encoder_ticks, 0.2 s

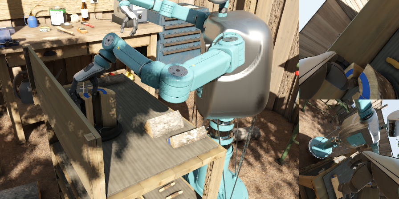R joints 104 43 -76 54 127 -113 -128, 533 -291 241, 24 33 -91, -83 56 -2, 61, tips 15 9 125, 21 84 125, 4 85 126. L joints 88 55 -71 101 46 -91 69, 586 351 157, 3 8 -100, -87 -48 -7, 34, tips 16 -22 124, 21 -71 125, 4 -70 125. Torso joints 283. Base. Camera 292 1181 620, 6 -88 -48, -100 -8 2
3229,2533,1184,2662,3494,762,594,61,15,9,125,21,84,125,4,85,126,3047,2669,1238,3197,2570,1017,2829,34,16,-22,124,21,-71,125,4,-70,125,283,0,0,2048

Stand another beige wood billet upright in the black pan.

3229,2533,1184,2663,3494,762,594,61,15,8,125,21,84,126,4,85,126,3048,2669,1239,3197,2570,1016,2828,19,17,-33,122,20,-64,124,4,-67,125,283,0,0,2048
